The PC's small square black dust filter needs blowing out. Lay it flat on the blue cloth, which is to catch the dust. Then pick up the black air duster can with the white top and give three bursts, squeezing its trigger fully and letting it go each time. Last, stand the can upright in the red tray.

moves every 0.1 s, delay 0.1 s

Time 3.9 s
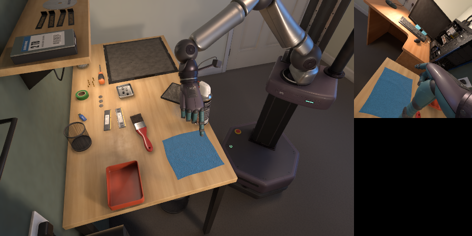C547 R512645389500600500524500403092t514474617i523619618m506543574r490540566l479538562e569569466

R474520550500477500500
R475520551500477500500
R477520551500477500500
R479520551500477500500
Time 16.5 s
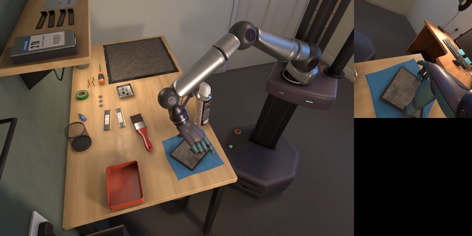C547 R516677384495599510583509445096t514476618i524633608m505581612r488571605l477562593e559590439

R512486507516484507500m500507503r500506504l500503503
R512489507516484507500m500505503r500504504l500503503
R513490507516484507500m500505503r500504504l500504503
R513491508516484507500m500505503r500504503l500503503
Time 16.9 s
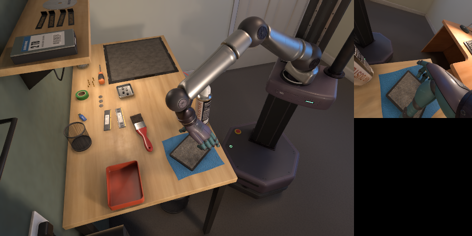C547 R519672387483595526590526465096t513476618i524633608m505590617r488578611l477566597e564584432

R513492508516484507500m500504503r500504503l500504503
R513492508516484507500m499505503r500505503l500504503
R513493508516485507500m499505503r500504503l500504502
R513493509516485507500m500505502r500505503l500504502
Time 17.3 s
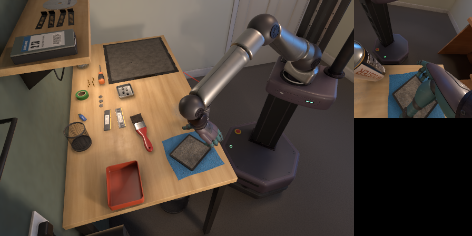C547 R523669390468586539592538490096t514476618i524633608m504596621r488584615l477572601e570579425

R513494509516485507500m500505502r499505503l500504502
R514494510516484507500m500505502r499505502l500504502
R514495510516484507500m500505502r500505502l500504502
R514495510516484507500m500506501r500505502l500504502
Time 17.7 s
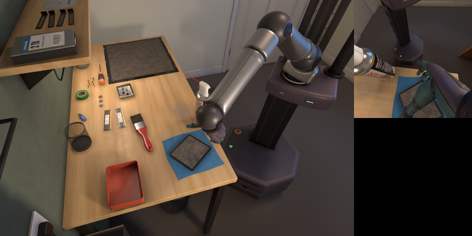C547 R527667394453574548588546515096t513475618i524633608m504603624r488591618l476577603e577575420

R513495510516484507500m500506501r500505502l499504501
R513496511516484507500m500506501r500505501l499505501
R513496512516485507500m500504500r500506501l499505501
R513496512516485507500m500502500r500506501l500504501
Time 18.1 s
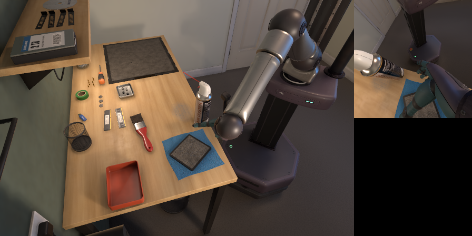C547 R531665397437560550578547541096t513476618i524633608m504611625r488598620l475583605e583572415

R513496512516485507500r500506501l500504501
R512496513516484507500r500506500l500504500
R512497513516484507500r500506500l499505500
R511497514516484507500r499506499l499505500
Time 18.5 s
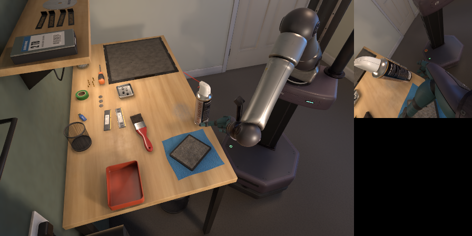C547 R534663402423544547564543564096t513476618i524633608m504611625r488606621l475589606e590570410

R511496514516485506500r499505500l499505500
R510496515516485507500l499505499
R510496515516485507500r500501500l499505499
R510496515516484507500l499505499
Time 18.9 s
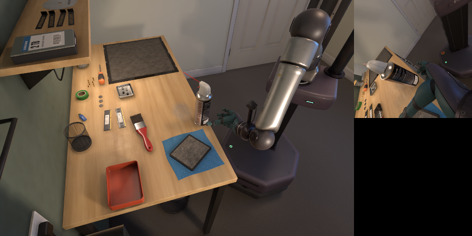C547 R537662406412528538546533582096t513476618i524633608m504611625r487611621l473596605e595569406

R509496515516484507500l499504499
R509496516516484507500l499505498
R508496517516484507500l499505498
R507496517516485507500l499505498
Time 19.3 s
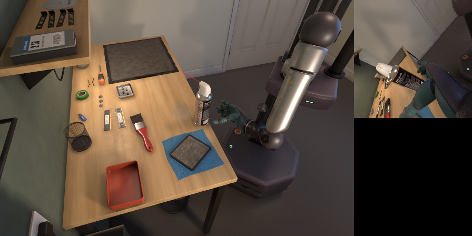C547 R540660411404514523526519595096t514476618i524633608m504611625r487611620l472603603e600570402

R506496517515485507500l499504498
R505496517515485507500e505511488
R505496518515484507500
R504496519516484507500
